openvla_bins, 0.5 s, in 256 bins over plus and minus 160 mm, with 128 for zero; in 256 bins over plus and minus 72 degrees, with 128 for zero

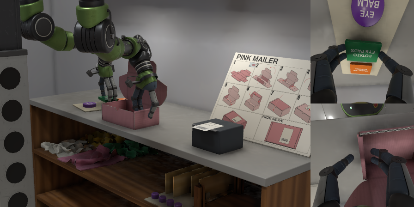R -37 31 1812, -4 96 26, -66 -22 72, 39, tips 0 -29 146, 12 28 147, -12 28 147. L -206 -31 2174, 8 96 25, -47 -19 86, 75, tips 0 47 145, 12 -45 146, -12 -45 146. Base. Camera 476, 0 -98 -21

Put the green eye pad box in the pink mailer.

140 127 114 134 126 133 79 128 128 128 128 128 128 128 128 128 102 105 56 128 113 125 121 128 128 128 128 128 128 128 128 128 128 128 128
